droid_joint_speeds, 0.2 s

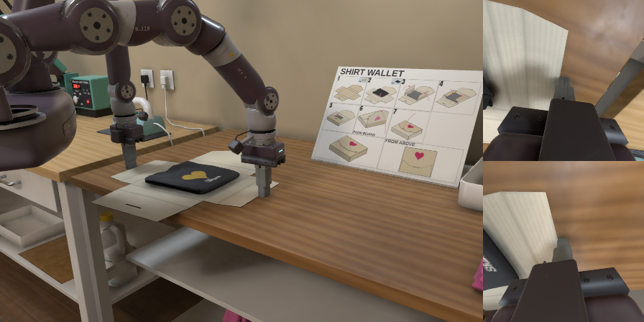R joints -20 78 -2 61 0 42 -19, 558 -12 12, 0 0 -100, 63 -78 0, 0. L joints 40 22 61 96 -16 0 -165, 262 356 12, 0 0 -100, -63 78 0, 0. Torso joints 754. Base. Camera 235 -951 397, 26 92 -29, 96 -29 -4

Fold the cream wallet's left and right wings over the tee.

[0.00, -0.03, 0.00, 0.02, 0.00, 0.02, 0.00, 1.00, -0.01, 0.00, -0.06, 0.07, 0.00, 0.00, 0.01, 0.95, 0.000, 0.000, 0.000, 0.00]
